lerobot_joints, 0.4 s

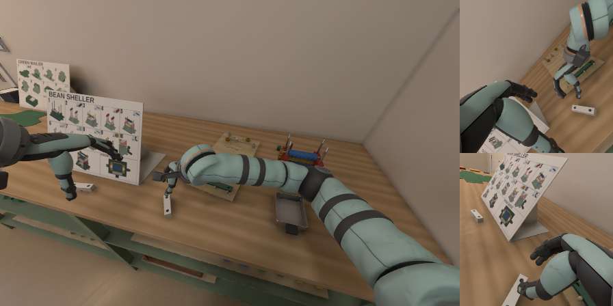R joints 76 33 -56 108 68 -85 115, 507 70 97, -5 50 -87, 100 9 0, 39, tips 12 13 104, 20 65 106, 5 65 106. L joints 77 79 -31 130 114 -94 70, 438 169 243, 7 -4 -100, -86 50 -8, 81, tips 13 11 103, 21 -89 104, 5 -90 105. Torso joints 204. Base. Camera 171 -26 477, 75 -21 -63, -24 -97 4
{"right_j1.pos": 75.6, "right_j2.pos": 32.7, "right_j3.pos": -55.6, "right_j4.pos": 107.9, "right_j5.pos": 67.6, "right_j6.pos": -85.4, "right_j7.pos": 114.7, "right_grip.pos": 49, "right_thumb_x.pos": 12.4, "right_thumb_y.pos": 13.4, "right_thumb_z.pos": 104.5, "right_index_x.pos": 19.8, "right_index_y.pos": 65.1, "right_index_z.pos": 105.7, "right_middle_x.pos": 5.1, "right_middle_y.pos": 65.4, "right_middle_z.pos": 105.5, "left_j1.pos": 76.6, "left_j2.pos": 79.0, "left_j3.pos": -31.1, "left_j4.pos": 129.9, "left_j5.pos": 113.6, "left_j6.pos": -93.8, "left_j7.pos": 70.2, "left_grip.pos": 100, "left_thumb_x.pos": 12.8, "left_thumb_y.pos": 10.9, "left_thumb_z.pos": 103.1, "left_index_x.pos": 20.6, "left_index_y.pos": -89.3, "left_index_z.pos": 104.1, "left_middle_x.pos": 5.1, "left_middle_y.pos": -90.0, "left_middle_z.pos": 105.3, "t1.pos": 204.2, "forward.pos": 0.0, "left.pos": 0.0, "turn_left.pos": 0.0}

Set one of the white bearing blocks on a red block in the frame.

{"right_j1.pos": 75.6, "right_j2.pos": 32.8, "right_j3.pos": -55.6, "right_j4.pos": 108.1, "right_j5.pos": 67.6, "right_j6.pos": -85.5, "right_j7.pos": 114.9, "right_grip.pos": 49, "right_thumb_x.pos": 12.5, "right_thumb_y.pos": 12.5, "right_thumb_z.pos": 104.5, "right_index_x.pos": 19.7, "right_index_y.pos": 64.8, "right_index_z.pos": 105.6, "right_middle_x.pos": 5.1, "right_middle_y.pos": 65.4, "right_middle_z.pos": 105.5, "left_j1.pos": 76.7, "left_j2.pos": 79.0, "left_j3.pos": -31.1, "left_j4.pos": 130.0, "left_j5.pos": 113.8, "left_j6.pos": -93.9, "left_j7.pos": 70.3, "left_grip.pos": 100, "left_thumb_x.pos": 12.9, "left_thumb_y.pos": 10.6, "left_thumb_z.pos": 103.3, "left_index_x.pos": 20.5, "left_index_y.pos": -89.4, "left_index_z.pos": 104.1, "left_middle_x.pos": 5.5, "left_middle_y.pos": -89.8, "left_middle_z.pos": 105.3, "t1.pos": 204.1, "forward.pos": -5.2, "left.pos": -12.4, "turn_left.pos": 1.2}
